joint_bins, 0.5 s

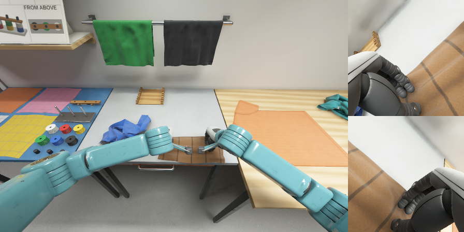R joints 41 33 -48 119 14 -88 54, 500 -150 791, 2 0 -100, 100 -1 2, 20, tips 15 29 124, 21 64 125, 4 64 125. L joints 60 18 -73 107 16 -92 74, 501 25 791, 2 1 -100, -100 1 -2, 20, tips 16 -30 124, 21 -63 125, 4 -65 125. Torso joints 234. Base. Head 0 45. Camera 180 0 1290, 71 0 -71, 0 -100 0

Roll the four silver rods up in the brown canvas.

134 124 130 115 131 133 123 54 128 128 128 128 128 128 128 128 128 132 125 131 115 131 136 122 54 128 128 128 128 128 128 128 128 128 128 128 128 128 128 128
